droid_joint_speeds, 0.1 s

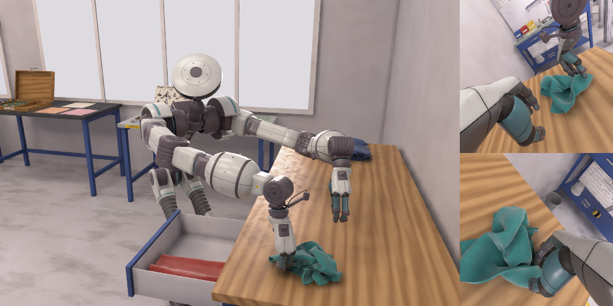R joints 128 16 -105 48 95 -78 58, 958 -86 842, -44 21 -87, 79 -38 -49, 32, tips 21 32 153, 30 84 155, 6 85 154. L joints 110 31 -58 70 71 -71 -2, 967 155 941, 0 0 -100, -83 56 0, 39, tips 21 -28 153, 30 -87 154, 6 -87 154. Torso joints 321. Base. Camera 1837 -827 1587, -81 49 -31, 52 85 0

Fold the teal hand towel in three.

[0.03, 0.02, -0.05, 0.12, -0.09, 0.03, 0.10, 0.80, 0.001, 0.020, 0.000, 0.000, -0.017, 0.000, 0.000, -0.017, 0.000, 0.00, 0.00, 0.00, 0.00, 0.00, 0.00, 0.00, 0.68, 0.000, 0.000, 0.000, 0.000, 0.000, 0.000, 0.000, 0.000, 0.000, 0.000, 0.000, 0.000, 0.00]
